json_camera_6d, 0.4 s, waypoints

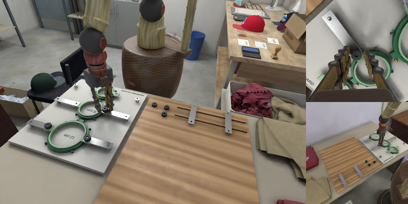R -204 20 739, -5 77 64, -78 38 -51, 32. Base. Camera 559, 4 -77 -64
{"arm": {"position": [-0.204, 0.020, 0.739], "rotation": [0.629, 0.519, -0.578, -0.776, 0.375, -0.507], "gripper": 0.032}, "base": [0.000, 0.000, 0.000]}

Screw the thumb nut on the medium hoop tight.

{"arm": {"position": [-0.203, 0.019, 0.738], "rotation": [0.992, -0.041, 0.121, 0.120, 0.637, -0.762], "gripper": 0.033}, "base": [0.000, 0.000, 0.000]}
